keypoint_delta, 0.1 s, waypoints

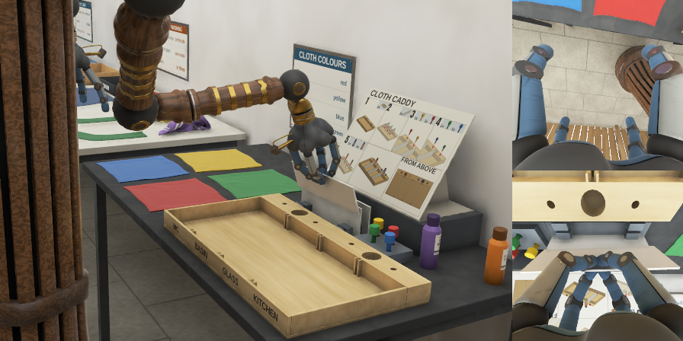R 202 558 1825, 33 92 18, 23 -27 93, 5, tips 0 -13 177, 12 -2 176, 0 12 176, -12 0 176. L -531 412 1982, 0 100 0, 99 0 -14, 195, tips 0 110 179, 110 0 179, 0 -110 179, -110 0 179. Base. Camera 1521, 1 29 96, 100 -3 0

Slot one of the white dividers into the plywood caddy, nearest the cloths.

R505489504487504497485508487t499517489i480516486m504478485r522486485 L499500500502499500502501500 B500500500
